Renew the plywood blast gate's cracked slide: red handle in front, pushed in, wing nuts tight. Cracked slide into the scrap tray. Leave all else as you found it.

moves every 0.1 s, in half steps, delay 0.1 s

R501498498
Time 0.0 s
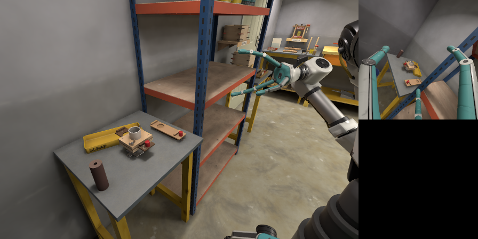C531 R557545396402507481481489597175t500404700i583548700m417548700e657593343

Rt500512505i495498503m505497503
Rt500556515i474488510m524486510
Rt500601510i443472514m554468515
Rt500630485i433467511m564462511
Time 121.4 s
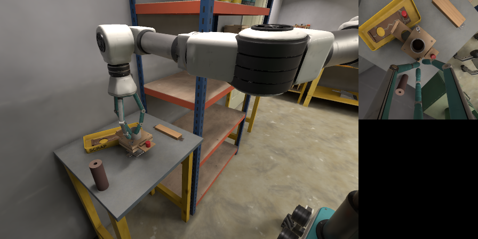C531 R457584374500600500585500447026t500527700i512511709m487507709e536513323

Ri484495503m511493503
Rt500521486m506496500
Rm503500500
Rt500494505i493494495m504500496
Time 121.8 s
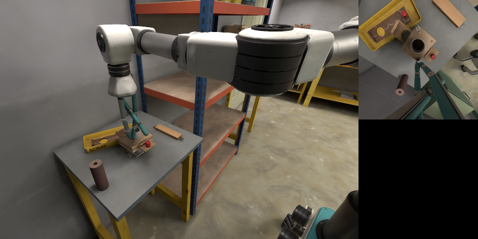C531 R457584374500600500585500447047t500577675i499508713m496498712e536513323

Rt500466519i502496479m501503480
Rt500439525i510499453m494508455
Rt500438517i516502442m487513444
Rt500459506i514502456m485513459
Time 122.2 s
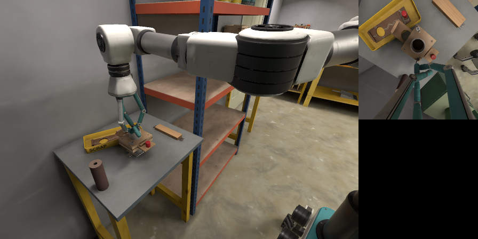C531 R457584374500600500585500447018t500531694i508504671m494498669e536513323

Rt500471506i505504477
Rt500490501i503501493m497503492
hold
R504498500500498500500t500498500i501500498
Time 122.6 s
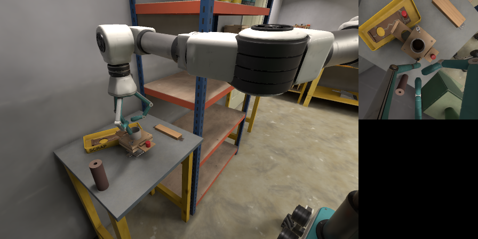C531 R457584374500600500585500447008t500501700i513508647m487507646e536513323

R512500498502494505500e507516488
R523502497505490513500e519524460
R542506494509482525500e541536422
R560510491513474536500
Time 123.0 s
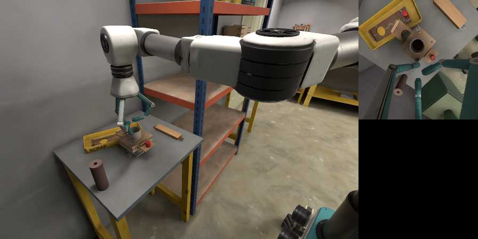C531 R459585374494600502587506452008t500500700i514508646m486508646e539515316

R577516491517466546500
R587520493521460552500
R588524496521462552500
R582526500521466548500
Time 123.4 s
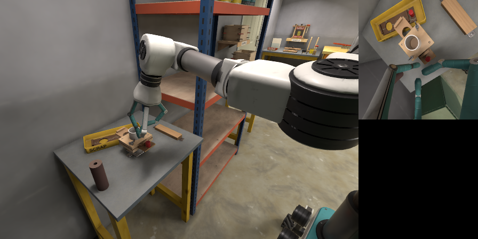C531 R467588373470595506590530468008t500500700i514508646m486508646e549522301

R564536503516474535500
R542546502510484522500
R523548503506492511500
R511542500
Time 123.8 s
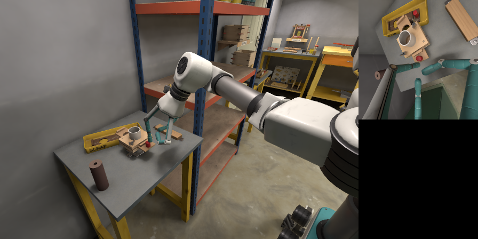C531 R476595373452587509586549484008t500500700i514508646m486508646e564537291

R504526500501498503500
hold
hold
hold
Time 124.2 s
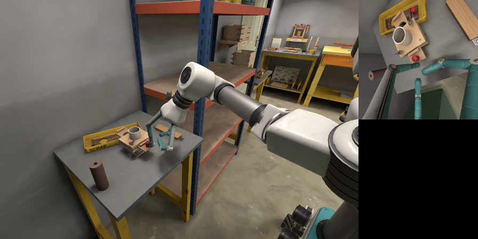C531 R476598373451587509585550485008t500500700i514508646m486508646e565540291

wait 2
R499496502
R496496505
R495496507
R495496507
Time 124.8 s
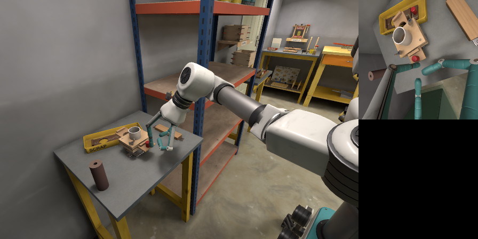C531 R476598373451587509585550485008t500500700i514508646m486508646e564540292

R493496506
R493496506
R492498508
R492498508
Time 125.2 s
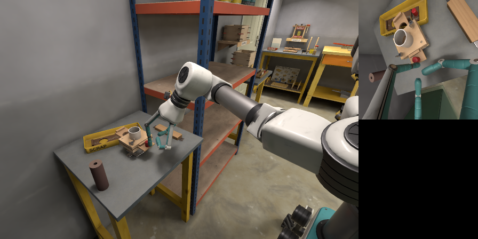C531 R474598374451587509585550485008t500500700i514508646m486508646e563540293

R494498508
R504498500t500496501
Rt500495502
Rt500494502
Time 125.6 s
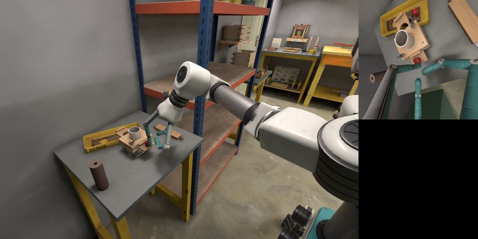C531 R474598374451587508585550485011t500504698i514508646m486508646e563540293

Rt500495502
Rt500495502
hold
R502494501
R502484501t500495502
R500470500
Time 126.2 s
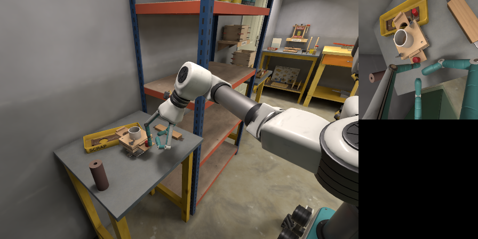C531 R474598374451587509585550485009t500501699i514508646m486508646e563540293

R493452497501500503500
R479442493500500504500
R453454489501498509500t500499500
R436476488502498512500t500503499
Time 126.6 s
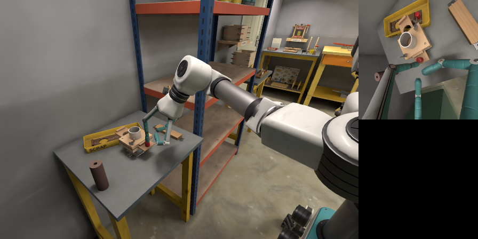C531 R473593374450586509585551485011t500496701i514508646m486508646e562537292

R437504491502498510500
R450522494501498507500t500503499
R472530495e495518513
R488530497500498504500e498516510
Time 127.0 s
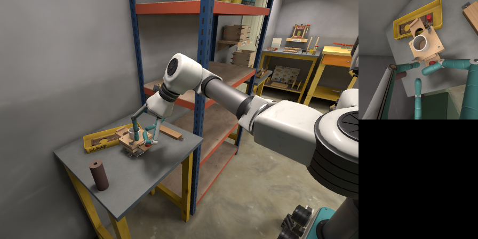C531 R463591373446584509583555487009t500499700i514508646m486508646e560537295

Re500512504
hold
hold
hold
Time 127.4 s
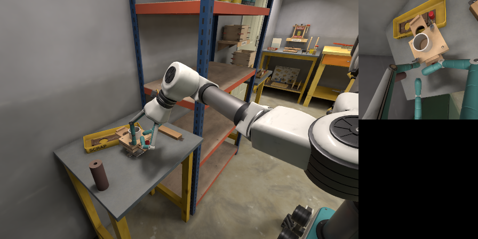C531 R461595372445583509582556487008t500500700i514508646m486508646e560539295

R500498500
R489498495
R479498493
R470496498
